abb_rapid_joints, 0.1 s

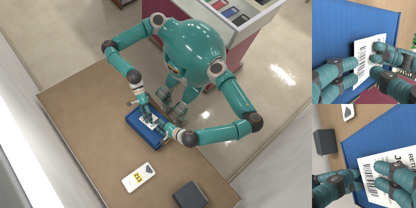R joints 99 38 -56 105 70 -52 -165, 506 161 102, 25 77 -58, -16 -56 -81, 24, tips 0 -21 146, 12 20 147, -12 20 147. L joints 92 94 -63 103 -36 62 -67, 492 210 102, 3 -76 -65, 2 -65 76, 14, tips 0 16 145, 12 -15 147, -12 -15 147. Torso joints 393. Base. Camera 830 462 1134, -36 -30 -89, -73 68 6
T_ROB_R: MoveAbsJ [99.3,38.3,-56.0,104.9,70.3,-52.1,-165.1], vmax, fine, tool0;
T_ROB_R: g_MoveTo 24.1;
T_ROB_R: Set_thumb [0.0,-21.0,145.9];
T_ROB_R: Set_index [11.5,20.0,146.8];
T_ROB_R: Set_middle [-11.5,20.3,146.6];
T_ROB_L: MoveAbsJ [91.9,93.6,-63.0,103.0,-36.3,62.4,-67.3], vmax, fine, tool0;
T_ROB_L: g_MoveTo 13.6;
T_ROB_L: Set_thumb [0.0,15.6,145.2];
T_ROB_L: Set_index [11.5,-15.4,146.8];
T_ROB_L: Set_middle [-11.5,-14.8,146.5];
Set_torso [392.5];
Set_base [0.0,0.0,0.0];

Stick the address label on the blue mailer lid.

T_ROB_R: MoveAbsJ [98.2,38.2,-56.5,104.9,69.7,-51.4,-165.1], vmax, fine, tool0;
T_ROB_R: g_MoveTo 36.9;
T_ROB_R: Set_thumb [0.0,-21.1,145.9];
T_ROB_R: Set_index [11.5,34.3,148.7];
T_ROB_R: Set_middle [-11.5,31.8,147.9];
T_ROB_L: MoveAbsJ [91.3,94.3,-62.7,101.9,-35.5,63.7,-68.7], vmax, fine, tool0;
T_ROB_L: g_MoveTo 13.4;
T_ROB_L: Set_thumb [0.0,14.9,145.1];
T_ROB_L: Set_index [11.5,-14.8,146.3];
T_ROB_L: Set_middle [-11.5,-14.8,147.0];
Set_base [0.1,0.1,0.0];
